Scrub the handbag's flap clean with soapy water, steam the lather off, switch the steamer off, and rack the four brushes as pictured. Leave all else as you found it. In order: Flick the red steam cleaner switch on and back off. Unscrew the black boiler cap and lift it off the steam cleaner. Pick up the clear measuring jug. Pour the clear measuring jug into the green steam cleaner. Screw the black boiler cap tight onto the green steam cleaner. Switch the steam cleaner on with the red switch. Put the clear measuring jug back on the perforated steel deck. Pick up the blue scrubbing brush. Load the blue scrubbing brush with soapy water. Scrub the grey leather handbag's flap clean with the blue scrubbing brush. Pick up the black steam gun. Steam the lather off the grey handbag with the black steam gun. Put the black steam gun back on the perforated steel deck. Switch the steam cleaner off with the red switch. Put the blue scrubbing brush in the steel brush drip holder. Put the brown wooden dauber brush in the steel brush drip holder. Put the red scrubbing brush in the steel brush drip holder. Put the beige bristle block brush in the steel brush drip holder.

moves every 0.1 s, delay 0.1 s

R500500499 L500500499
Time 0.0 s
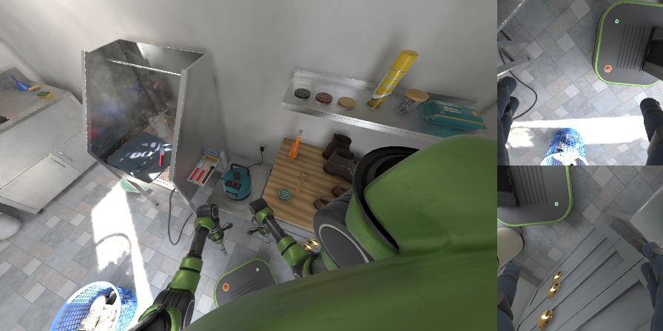C555 R522747311500600500458500591126t500425646i512574647m488574647e554658257 L465739302500600500542500409126t500575645i512426647m488426647e449658236 E475554

E510500
E535501
E568501
R500499499 L500499499 E593502
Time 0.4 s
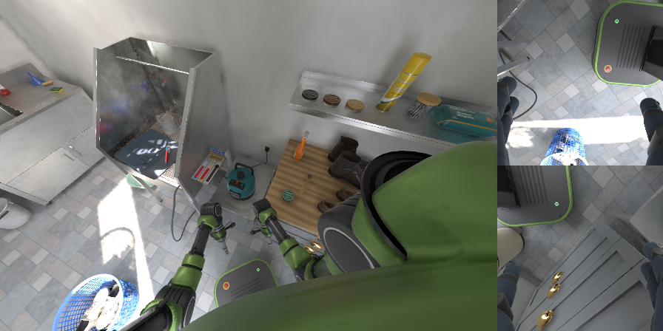C555 R531747308500600500469500595126t500425646i512574647m488574647e557658251 L473739306500600500531500405126t500575645i512426647m488426647e450658242 E482555

E600502
E585502
E554501
hold
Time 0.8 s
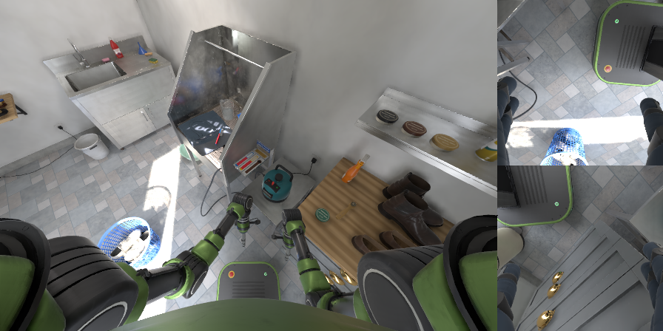C555 R557747292500600500507500600126t500425646i512574647m488574647e559658230 L502739312500600500493500400126t500575645i512426647m488426647e456658262 E504555

hold
hold
hold
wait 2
R484495513505504501500t500505500i500495500m500495500 L485493501512497504500
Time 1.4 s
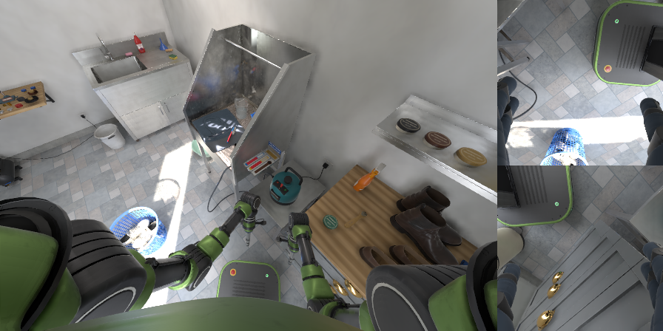C555 R558747291500600500509500600126t500425646i512574647m488574647e559658229 L504739312500600500491500400126t500575645i512426647m488426647e457658263 E505555

R470490527510509502500t500512500i500488500m500488500 L471486502523495508500
R462484540514514503500 L457477502532493512500
R464480546514517503500t500511499i500490499m500490499 L451470502534493514500
R475477550512520502500t500511499i500489499m500489499 L447462502533493516500
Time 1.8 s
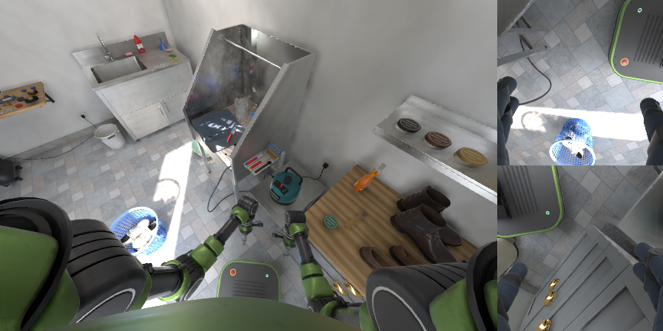C555 R549743300499599510519490598109t500436646i512562647m488562647e560658231 L494734313490597524495524403126t500575645i512426647m488426647e446658248 E505555

R487475553509523501500t500511500i500489500m500489500 L446457502531493518500
R503474554507526501500t500512500i500488500m500488500 L446453502529493519500
R515474553505528501500t500513500i500487500m500487500 L447452501527493519500
R527474551503530500500t500504500i500497500m500497500 L447451499526493519500
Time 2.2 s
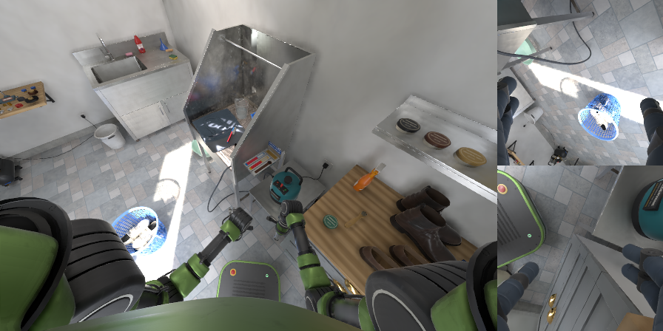C555 R546735319502598521545481587082t500450645i512549647m488549647e559659240 L476720315469579554495555417126t500575645i512426647m488426647e434656236 E505555

R534474548502531499500t500515499i500489500m500489500 L447450498526493519500
R540474544501532498500t500503500i500498500m500498500 L448449496526493519500
R544475541500532498500t500514498i500488499m500488499 L448448495526493518500
R548475538499532499500t500497500i500501500m500501500 L450448494525494518500
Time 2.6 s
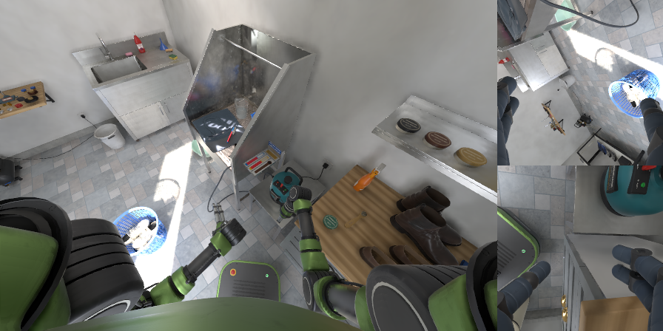C555 R557727335511597520572478566063t500461645i512541647m488541647e560658251 L458702315451552570487575435126t500575645i512426647m488426647e423652228 E505555

R550474536498531499500i500501500m500501500 L451448492525494518500
R551473534498531500500 L452447491525493518500
R552471532497531500500 L453446489525493518500
R552469529498531500500 L455445486525493518500
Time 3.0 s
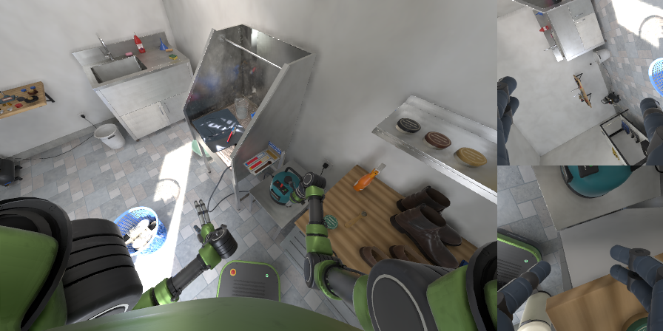C555 R576717348517598511593480532065t500458645i512540646m488540646e564656263 L439682313437515576473588460126t500575645i512426647m488426647e414646222 E505555

R552467527498530500500 L456444483525492518500
R551465524498530501500 L459443480525492518500
R551463523498529501500 L461443478524492519500
R550462521498529502500 L464443475524492519500
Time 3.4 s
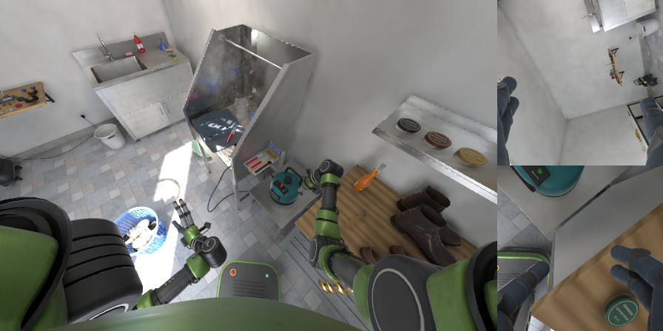C555 R591708356519598503598481503065t500458645i512540646m488540646e571652274 L426665308432485571459589480126t500575645i512426647m488426647e408640214 E505555

R547463519498527502500 L468445474523492518500
R534473513498520501500 L478461480517494513500
R519484506 L488479488
L496493495
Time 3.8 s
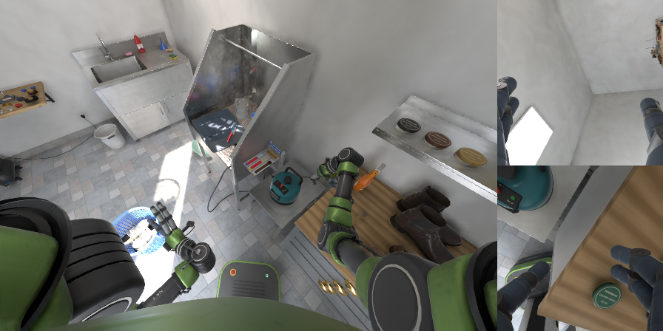C555 R605697361517599495595483476065t500458645i512540646m488540646e577648282 L416648301432457559445583496126t500575645i512426647m488426647e408636206 E505555

R501498499
hold
hold
hold
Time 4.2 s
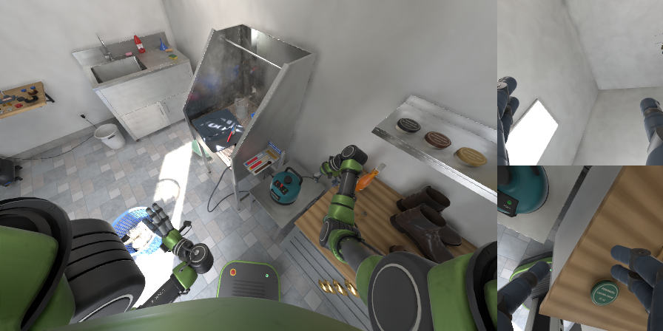C555 R606696362517598495595482474065t500458645i512540646m488540646e578648282 L416647300432455558444582497126t500575645i512426647m488426647e408636206 E505555

hold
L500500498
R499499498
hold
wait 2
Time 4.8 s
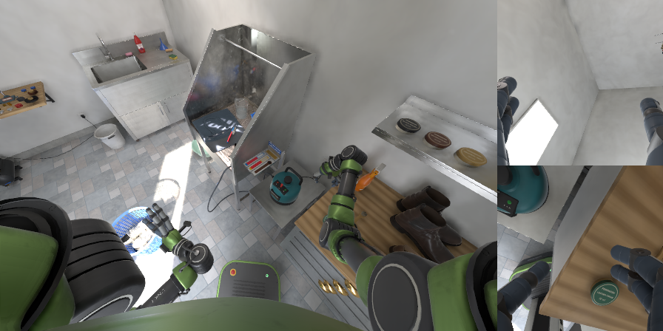C555 R606696361517598495595482474065t500458645i512540646m488540646e578648282 L416647300432455558444582497126t500575645i512426647m488426647e408636206 E505555

hold
B501501499
B502505496
B505511493
B508517489
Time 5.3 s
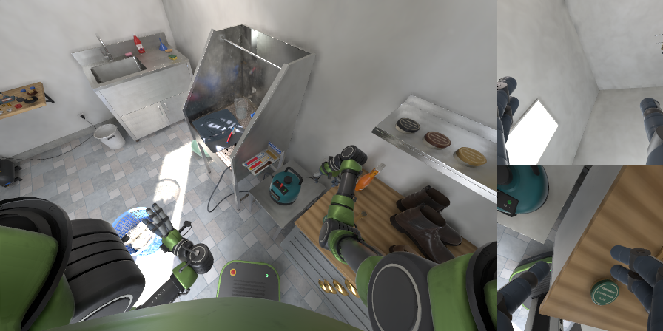C555 R606696362517598495595483474065t500458645i512540646m488540646e576648282 L415647300432455558443582497126t500575645i512426647m488426647e406636207 E505555

B512522484
B514527480
B517532477
B520537474
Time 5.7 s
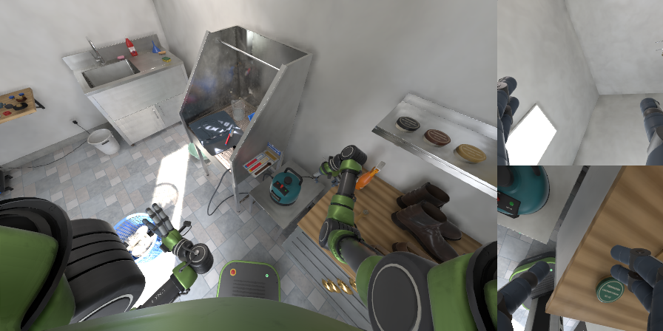C555 R606696362517598495595482474065t500458645i512540646m488540646e576648283 L415647300432455558443582497126t500575645i512426647m488426647e406636208 E505555

B522542470
B524546467
B527549464
B529553462
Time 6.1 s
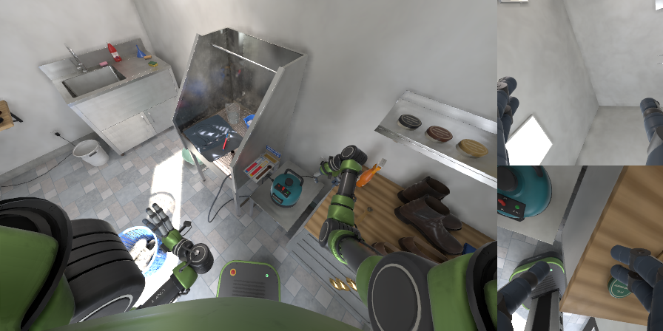C555 R606696362517598495595482474065t500458645i512540646m488540646e575648283 L415647300432455558443582497126t500575645i512426647m488426647e404636210 E505555

B530556459
B532559457
B534561456
B535563455
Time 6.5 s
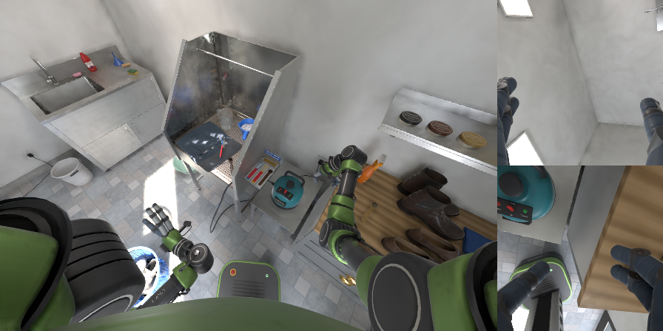C555 R606696362517598495595482474065t500458645i512540646m488540646e577648282 L416647300432455558444582497126t500575645i512426647m488426647e408636207 E505555

B535564453
B536565452
B536565452
B536565453
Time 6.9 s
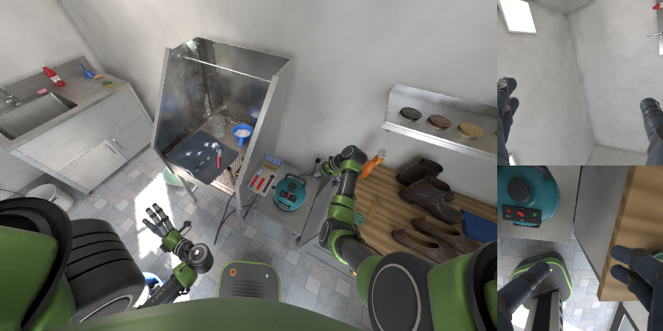C555 R606696362517598495595482474065t500458645i512540646m488540646e578648282 L416647300432455558444583497126t500575645i512426647m488426647e408636206 E505555

B536565453
B535564454
B534562454
B533560456
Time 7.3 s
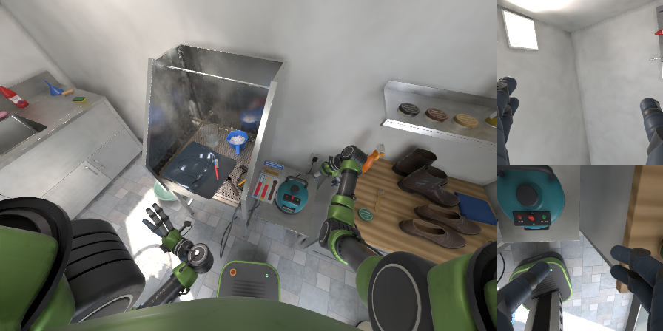C555 R606696361517598495595482474065t500458645i512540646m488540646e578648282 L416647300432456558444583497126t500575645i512426647m488426647e409636206 E505555

B532558458
B530555460
B528552462
B526549465
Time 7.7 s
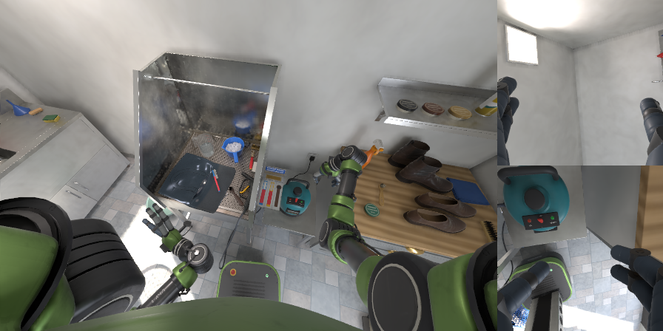C555 R606696361517598495595482474065t500458645i512540646m488540646e576648282 L416647300432456558444583497126t500575645i512426647m488426647e406636209 E505555

B524545468
B522540471
B519535474
B516531478
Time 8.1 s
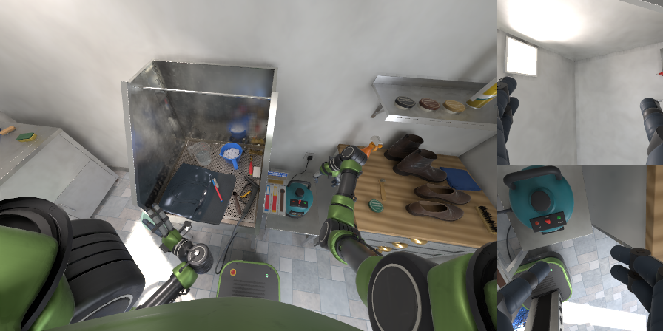C555 R607696361517598495595482474065t500458645i512540646m488540646e577648282 L416647300432456558444583497126t500575645i512426647m488426647e407636208 E505555

B513526482
B510520485
B507515489
B505509493
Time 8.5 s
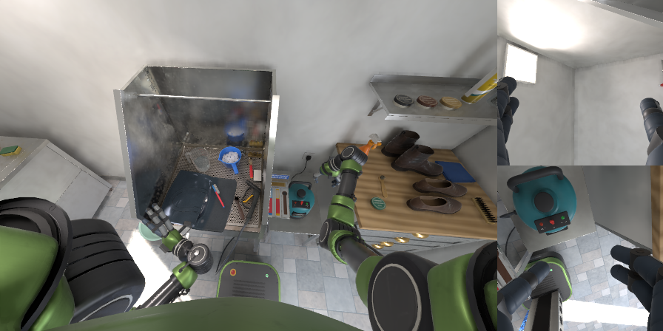C555 R607696361517598495595482474065t500458645i512540646m488540646e578648281 L416647300432456558444583497126t500575645i512426647m488426647e408636206 E505555

B502504497
R502500499
hold
L501499498
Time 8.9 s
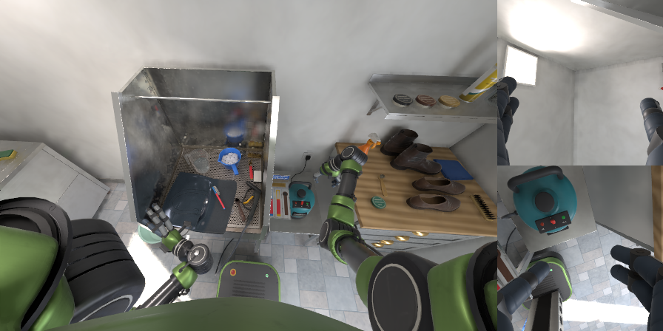C555 R606696361517598495595482474065t500458645i512540646m488540646e578648281 L416647300432455558444582497126t500575645i512426647m488426647e408636206 E505555

hold
hold
hold
R500502499 L499503499
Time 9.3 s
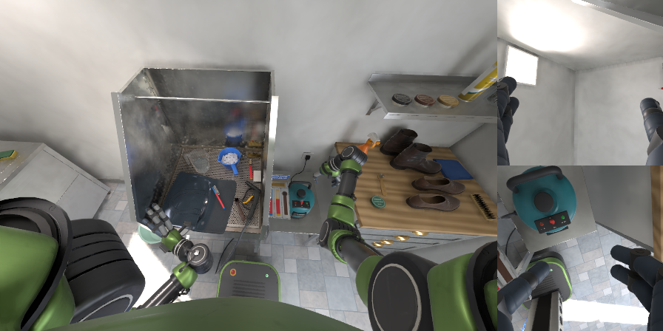C555 R606696362517598495595482474065t500458645i512540646m488540646e578648282 L416647300432455558444582497126t500575645i512426647m488426647e408636206 E505555

R500507498e500507500 L500507498e500507500
R500513498e500514500 L501513498e500514500
R500519498e500522500 L501519498e500522500
R500525499e500525500 L500525499e500526500
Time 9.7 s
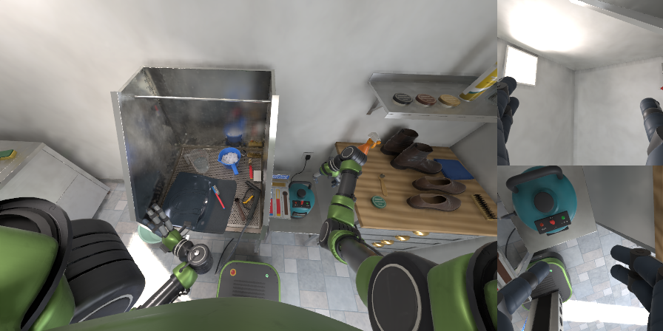C555 R606697361517598495595482474065t500458645i512540646m488540646e577649282 L416647300432455558444582497126t500575645i512426647m488426647e408637206 E505555

R500530500e500527500 L500531499e501528500
R500532499e500527500 L500533499e501528501
R500529499e500527500 L500529499e501527500
R500526498e500527500 L500527499e500527500
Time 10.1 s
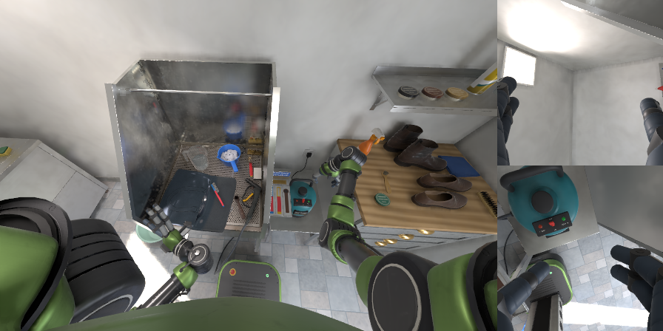C555 R606698361517598495595482474065t500458645i512540646m488540646e577648281 L416649300432455558444582497126t500575645i512426647m488426647e408636206 E505555

R500526499e500527500 L500526499e501527499
R500526499e500527500 L500527498e500527500
R499527499e500527500 L500527499e500527500
R500526499e500527500 L500526499e500527500
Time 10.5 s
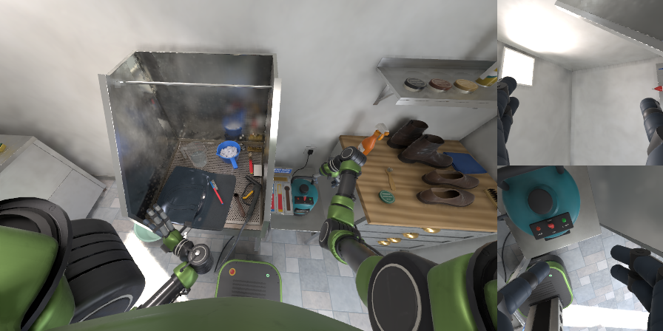C555 R606698361517598495595482474065t500458645i512540646m488540646e577649282 L416649300432455558444582497126t500575645i512426647m488426647e408637207 E505555

R500527499e500527500 L500527499e501527499
R500525499e500527500 L500526499e500527499
R500526499e500527500 L500526499e500527499
R500526499e500527500 L500526499e500527499
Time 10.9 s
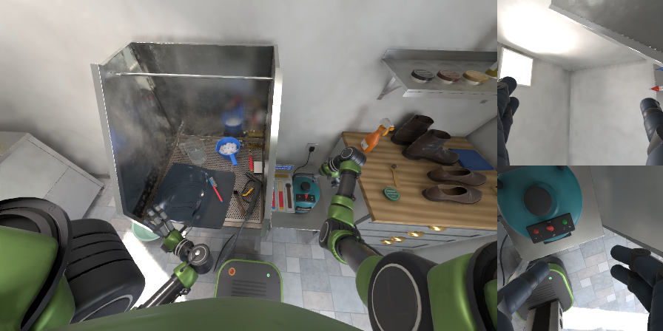C555 R606698361517598495595482474065t500458645i512540646m488540646e577649282 L416649300432455558444582497126t500575645i512426647m488426647e408637206 E505555

R500527499e500527500 L499527499e500527499
R500526499e500527500 L499527499e500527500
R500525499e500527500 L500526498e500527500
R499525499e500527500 L500525498e500527500
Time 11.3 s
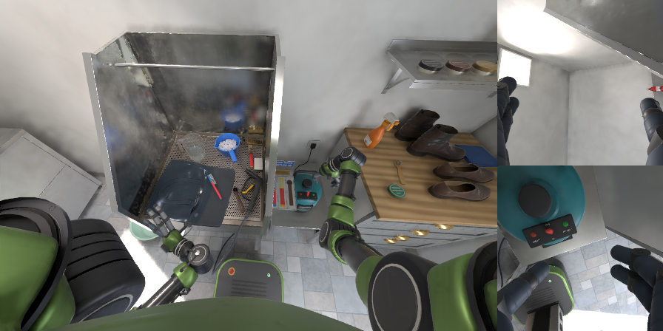C555 R606698361517598495595482474065t500458645i512540646m488540646e577648282 L416649300432455558444582497126t500575645i512426647m488426647e408636206 E505555

R499526499e500527500 L500526499e500527500
R499527499e500527500 L500527499e501527500
R500526499e500526501 L500526499e501527500
R500523499e500526501 L500523499e500526499
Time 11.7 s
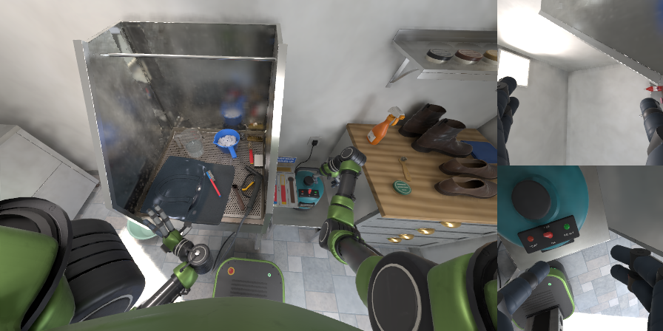C555 R606698361517598495595482474065t500458645i512540646m488540646e577648282 L416649300432455558443582497126t500575645i512426647m488426647e408636206 E505555

R500518500e501525501 L500518499e499524499
R500511500e501518501 L500512499e500517499
hold
R500501499
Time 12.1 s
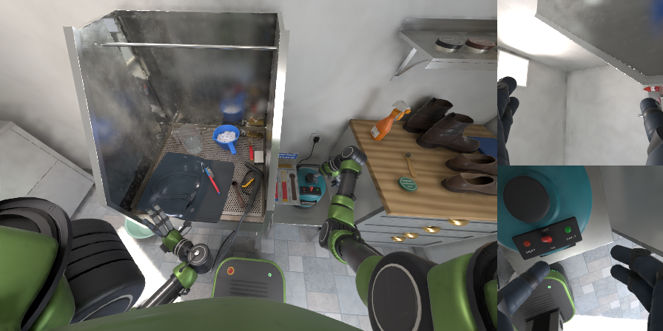C555 R606696361517598495595482474065t500458645i512540646m488540646e578648282 L416646300432455558444582497126t500575645i512426647m488426647e408636206 E505555

hold
hold
R497505508500498500500
R494510515501497500500
R494509515501497500500
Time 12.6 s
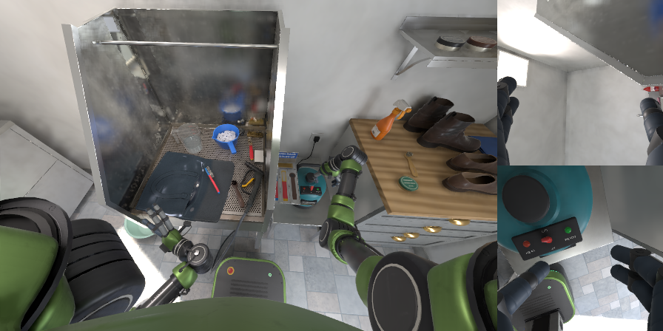C555 R605697364517598495595482476065t500458645i512540646m488540646e578647284 L416647300432455558444582497126t500575645i512426647m488426647e408636206 E505555

hold
hold
hold
hold
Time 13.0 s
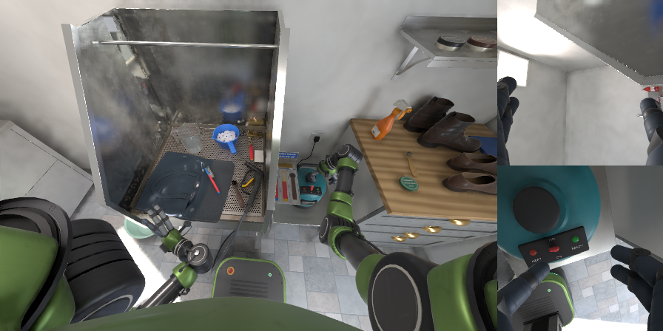C555 R605699366517598496596482477065t500458645i512540646m488540646e578646285 L416647300432455558444582497126t500575645i512426647m488426647e408636206 E505555

R505516502
R509530505
R509535505500501500500
R505530503
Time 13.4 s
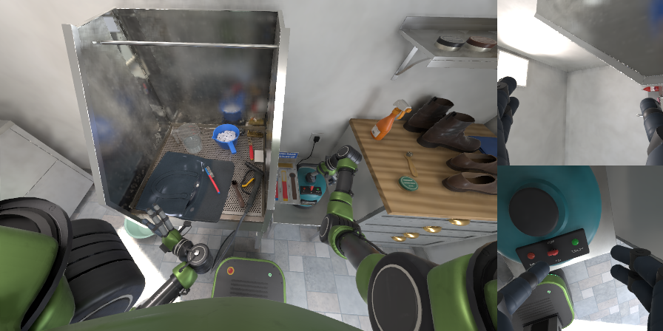C555 R607706367517598496596483477065t500458645i512540646m488540646e579645287 L416647300432455558444582497126t500575645i512426647m488426647e408636206 E505555

R502524500
R500519498
R500513494
R499507490
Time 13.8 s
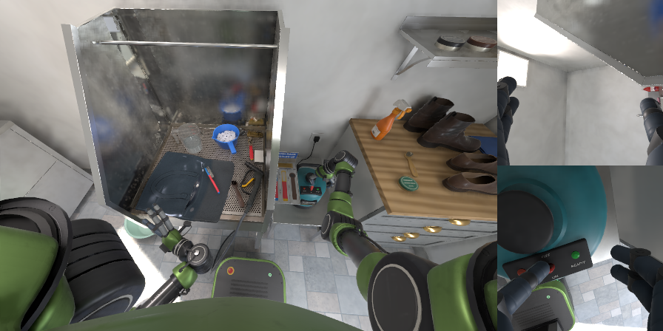C555 R607713367517598496596483476065t500458645i512540646m488540646e579645287 L416647300432455558444582497126t500575645i512426647m488426647e408636206 E505555

R499503487
R499502484
R499499483t500500501
R499494485
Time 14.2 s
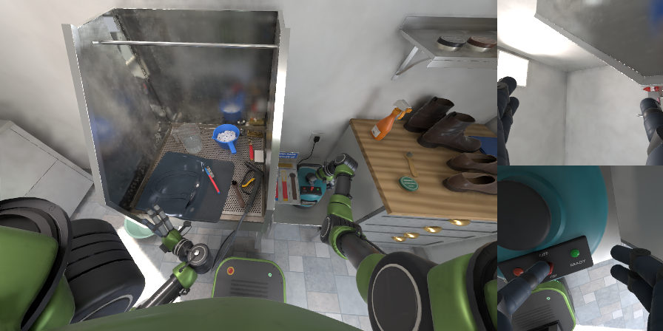C555 R607714363517599496596483476065t500458645i512540646m488540646e578647283 L416647300432455558444582497126t500575645i512426647m488426647e408636206 E505555

R499484490
R499479490
R498479484
R498480479
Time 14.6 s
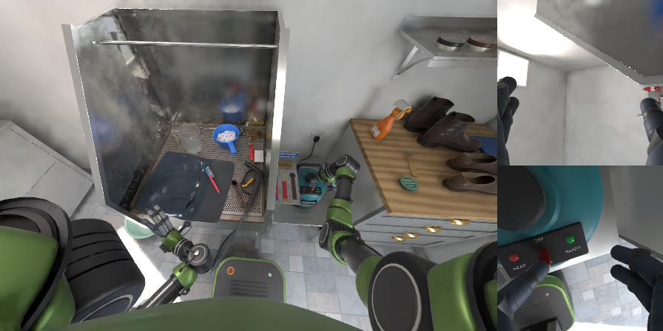C555 R606708359517598496596483476066t500458646i512540646m488540646e577649279 L416647300432455558444582497126t500575645i512426647m488426647e408636206 E505555

R499486482
hold
hold
hold
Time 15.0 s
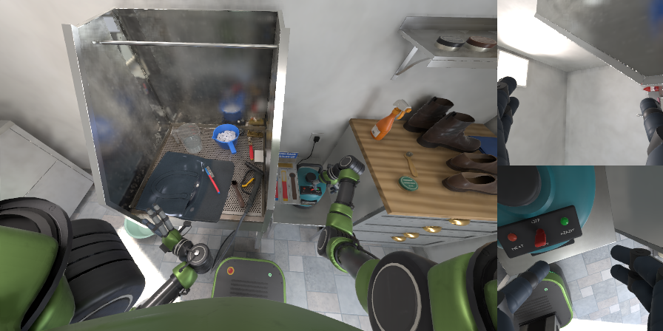C555 R606705356517598496596483476065t500458646i512540646m488540646e576651276 L416647300432455558444582497126t500575645i512426647m488426647e408636206 E505555

hold
hold
R500507498t500499499i500502500m500502500 L509502518509498492500
R500515497 L517504539518495483500
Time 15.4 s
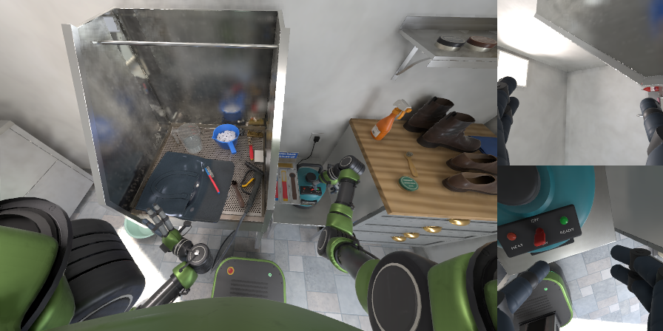C555 R606705355517598496596482476066t500458646i512541646m488541646e576651276 L416647301431456557445583498126t500575645i512426647m488426647e409637207 E505555

R500522497t500499500 L524504558525493477500
R500523498 L524503566527492475500
R500518502 L523502568528493474500
R500512505 L521501569528493474500
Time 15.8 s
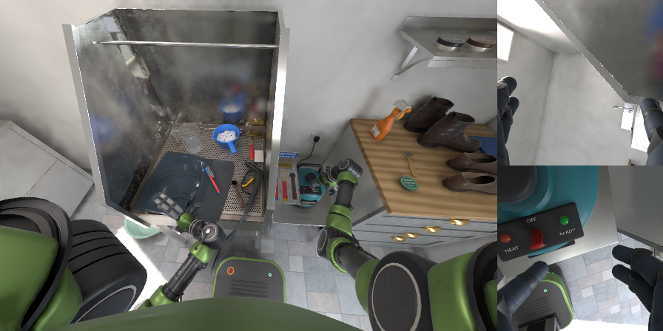C555 R606713355517598496596483476068t500457646i512542646m488542646e575651275 L423649321415463538468593521126t500575645i512426647m488426647e431652223 E505555

R500506509 L520500569527493474500
R500502511 L519499570527493473500
R500498512 L519499571526494473500
R501493512 L519498571526494472500
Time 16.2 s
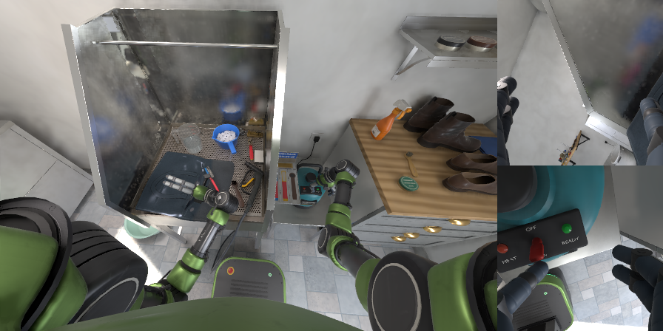C555 R606714357517598496596483477068t500457646i512542646m488542646e577649278 L429649341405478522490589545126t500575645i512426647m488426647e447658248 E505555

R501486509 L519497571525494472500
R499479506500502500500 L518496571525494471500
R495477510500509501500 L517494570524494471500
R492479518501517501500 L516493568524493470500
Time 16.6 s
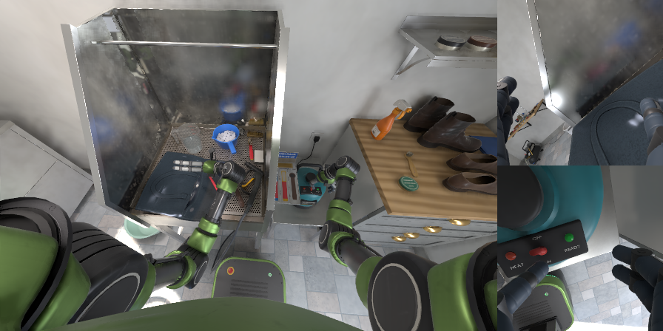C555 R606709361517599495595483474068t500457646i512542646m488542646e577648280 L436649367401509511514568572126t500575645i512426647m488426647e457656272 E505555

R488486527501526502500 L515493568524493470500
R486492533502531502500 L513494568523493469500
R485496537502534502500 L508494567522493469500
R485499537502535502500 L502495566522492469500
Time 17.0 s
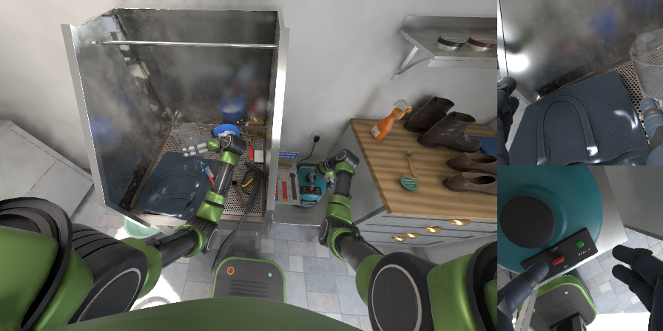C555 R602706371513599492582485445068t500457646i512542646m488542646e577646285 L441648390409540509525539588126t500575645i512426647m488426647e462648292 E505555

R486503533502531502500 L491498563520490469500
R488508527502526502500 L480502561518488468500
R492513517502517501500 L467509557516485468500
R496517508 L459513551513484470500
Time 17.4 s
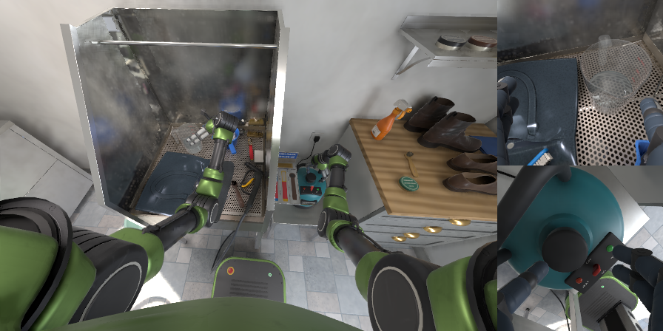C555 R598707380508599490562487423068t500457646i512542646m488542646e576643291 L439648409424564509523514596126t500575645i512426647m488426647e459638309 E505555

R498519502 L466512534509488479500
R500518499 L480507516505494488500
R500513498
hold
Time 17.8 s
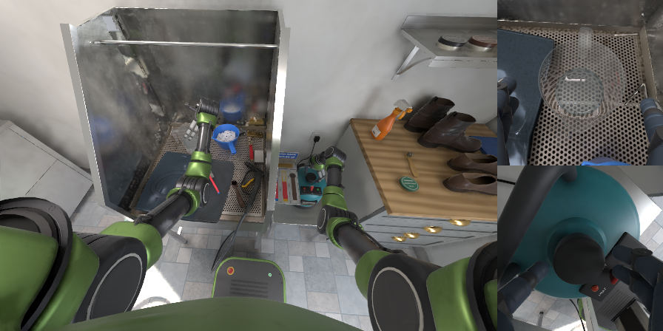C555 R598714381507599490559488420068t500457646i512542646m488542646e577642291 L430652420440580507511500599126t500575645i512426647m488426647e454632316 E505555

L500500498500500500500
hold
hold
L499500499
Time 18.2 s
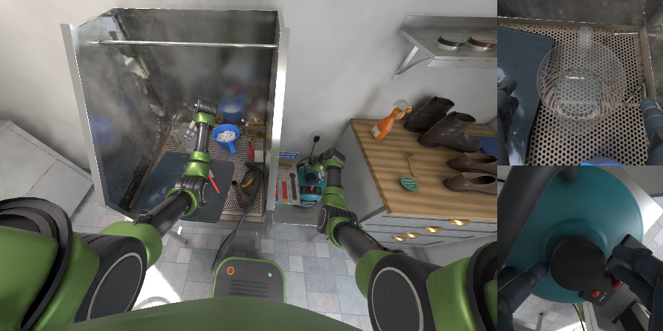C555 R598715381507599491559488420068t500457646i512542646m488542646e576642291 L429653420440580507511500599126t500575645i512426647m488426647e454632316 E505555

R500500500 L497504500
R501501500 L492511501500498500500
R501502501 L488517502
L487517502500498500500
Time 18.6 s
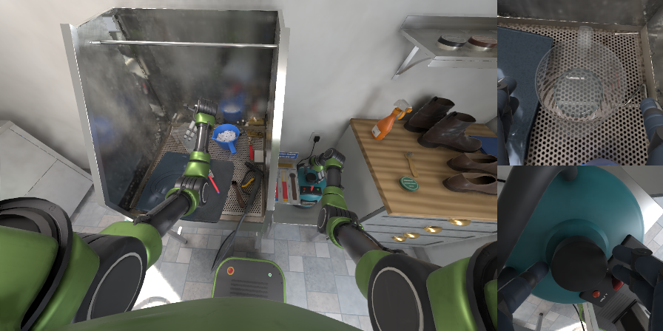C555 R598715382507599491559488420068t500457646i512542646m488542646e577642292 L427655421440580506510500599126t500575645i512426647m488426647e453632316 E505555

L488516501
L489514500500499500500
L489513499
L490512499
